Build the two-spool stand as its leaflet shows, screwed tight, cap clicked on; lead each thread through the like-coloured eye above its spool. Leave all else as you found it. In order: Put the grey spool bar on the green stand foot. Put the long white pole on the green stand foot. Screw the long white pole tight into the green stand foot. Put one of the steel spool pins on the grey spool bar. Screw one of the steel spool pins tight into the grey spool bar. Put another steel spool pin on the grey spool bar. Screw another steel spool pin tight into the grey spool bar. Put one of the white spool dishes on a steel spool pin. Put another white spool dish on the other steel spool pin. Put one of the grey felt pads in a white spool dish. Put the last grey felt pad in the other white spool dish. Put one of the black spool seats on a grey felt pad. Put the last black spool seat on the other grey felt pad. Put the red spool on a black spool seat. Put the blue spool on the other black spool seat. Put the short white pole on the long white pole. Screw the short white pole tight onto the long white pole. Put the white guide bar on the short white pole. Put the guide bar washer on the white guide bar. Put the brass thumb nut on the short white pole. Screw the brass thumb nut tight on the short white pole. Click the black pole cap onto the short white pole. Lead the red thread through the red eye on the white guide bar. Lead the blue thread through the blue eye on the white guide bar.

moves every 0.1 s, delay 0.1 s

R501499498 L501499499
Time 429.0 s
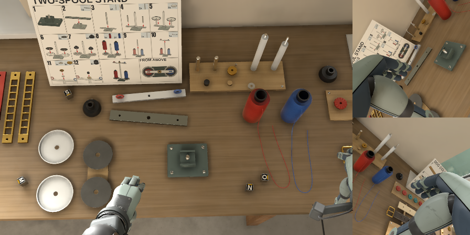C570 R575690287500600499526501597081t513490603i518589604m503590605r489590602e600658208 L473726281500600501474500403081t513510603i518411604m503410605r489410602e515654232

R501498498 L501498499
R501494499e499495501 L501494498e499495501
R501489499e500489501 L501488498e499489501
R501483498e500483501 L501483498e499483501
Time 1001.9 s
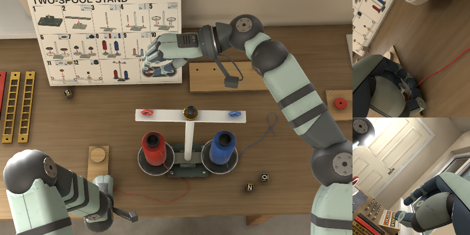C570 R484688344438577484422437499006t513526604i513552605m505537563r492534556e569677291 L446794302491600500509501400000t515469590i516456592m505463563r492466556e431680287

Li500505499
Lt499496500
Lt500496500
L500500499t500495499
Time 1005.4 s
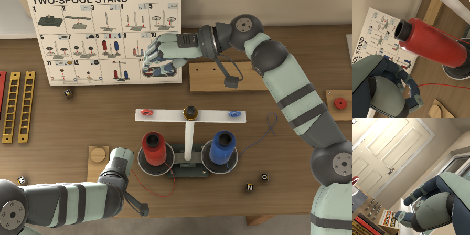C570 R484688344438577484422437499006t513526604i513552605m505537563r492534556e569677291 L464746312483597516469510406000t514466591i516458592m505463559r492466552e431643264

L509468503505519505500
L507463498505519505500
L505459495505518504500
L505457493505518504500e471496462
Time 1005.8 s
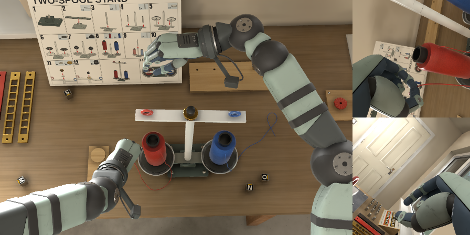C570 R484688344438577484422437499006t513526604i513552605m505537563r492534556e569677291 L467731312482594528444514418000t514466591i516458592m505463559r492466552e421639251

L505455492505518505500e466506466
L505455492505518505500e462517474
L504455493505518505500e463524481
L504455493505518505500e469525487
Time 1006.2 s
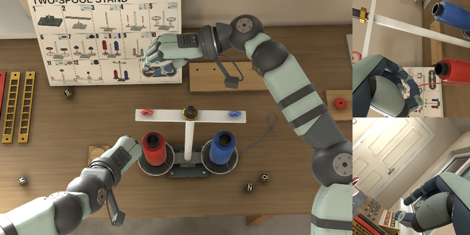C570 R484688344438577484422437499006t513526604i513552605m505537563r492534556e569677291 L469714310484591538426514435000t514465591i516458592m505463559r492466552e409641240

L505456493505518506500e476523493
L505458493505518506500e483520498
L507468495505518505500e488517505
L509479498505518505500e492514511
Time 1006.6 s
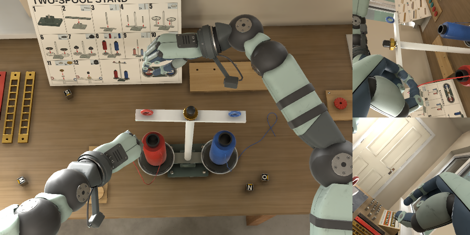C570 R484688344438577484422437499006t513526604i513552605m505537563r492534556e569677291 L471697307489587549410512458000t514465591i516458592m505463559r492466552e398651236

L511493502505518505500e496512515
L512505504505518505500e499509515
L514514506505518505500e501507516
L515519507505517505500
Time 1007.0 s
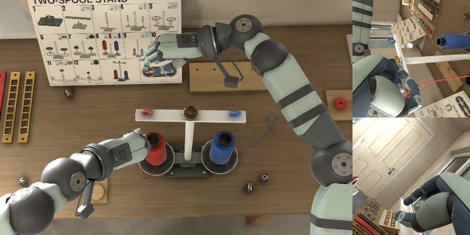C570 R484688344438577484422437499006t513526604i513552605m505537563r492534556e569677291 L475695309496582557402507484000t514465591i516458592m505463559r492466552e396656240

L514517508505516504500
L512510509504514503500
L508499509502509502500
L503490508
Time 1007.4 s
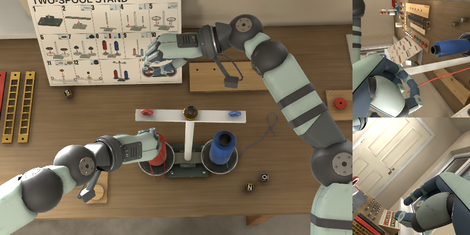C570 R484688344438577484422437499006t513526604i513552605m505537563r492534556e569677291 L481700314505579562400501506000t514465591i516458592m505463559r492466552e398658248

L501490505
hold
L501499499
hold
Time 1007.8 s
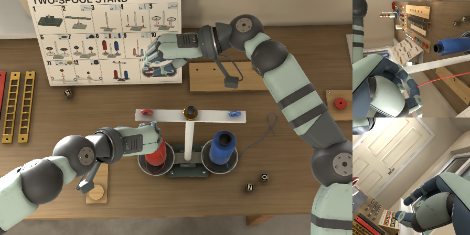C570 R484688344438577484422437499006t513526604i513552605m505537563r492534556e569677291 L481698315505579562400501507000t514465591i516458592m505463559r492466552e399657248

hold
hold
hold
hold
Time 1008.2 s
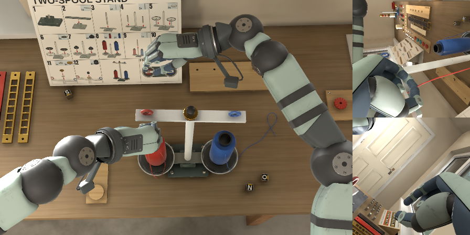C570 R484688344438577484422437499006t513526604i513552605m505537563r492534556e569677291 L481698315505579562400501507000t514465591i516458592m505463559r492466552e399657248

hold
hold
hold
hold
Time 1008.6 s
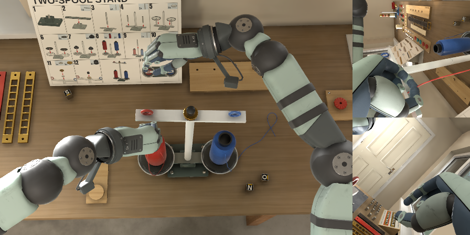C570 R484688344438577484422437499006t513526604i513552605m505537563r492534556e569677291 L481698315505579562400501507000t514465591i516458592m505463559r492466552e399657248

hold
hold
hold
hold
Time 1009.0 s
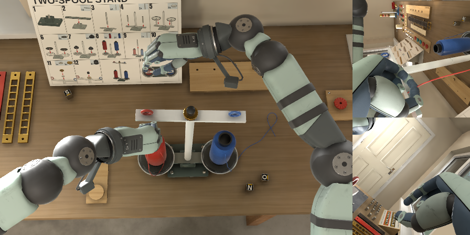C570 R484688344438577484422437499006t513526604i513552605m505537563r492534556e569677291 L481698315505579562400501507000t514465591i516458592m505463559r492466552e399657248

hold
hold
hold
hold
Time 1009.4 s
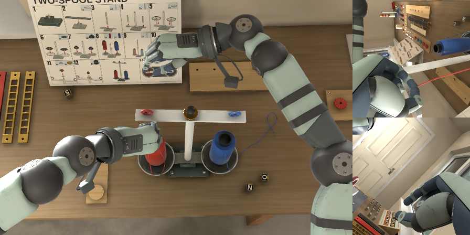C570 R484688344438577484422437499006t513526604i513552605m505537563r492534556e569677291 L481698315505579562400501507000t514465591i516458592m505463559r492466552e399657248

hold
hold
hold
hold
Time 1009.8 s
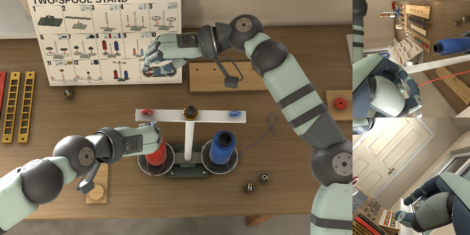C570 R484688344438577484422437499006t513526604i513552605m505537563r492534556e569677291 L481698315505579562400501507000t514465591i516458592m505463559r492466552e399657248

hold
hold
hold
hold
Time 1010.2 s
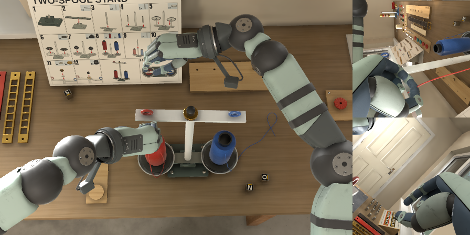C570 R484688344438577484422437499006t513526604i513552605m505537563r492534556e569677291 L481698315505579562400501507000t514465591i516458592m505463559r492466552e399657248

hold
hold
hold
hold
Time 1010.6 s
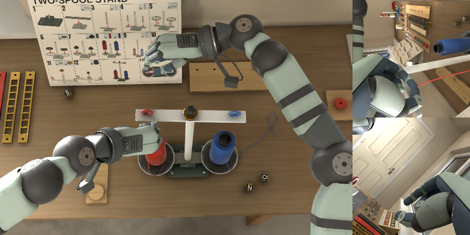C570 R484688344438577484422437499006t513526604i513552605m505537563r492534556e569677291 L481698315505579562400501507000t514465591i516458592m505463559r492466552e399657248

hold
R501499496500500497500
R500499493500500493500
R499498489501500488500
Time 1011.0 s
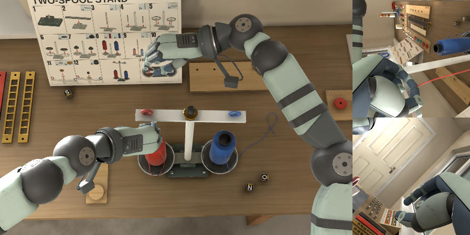C570 R484688344441579484420440499006t513526604i513552605m505537563r492534556e569676291 L481698315505579562400501507000t514465591i516458592m505463559r492466552e399657248

R499498487501500484500
R500498486500500482500
R500499487500500483500
R500499490500500487500
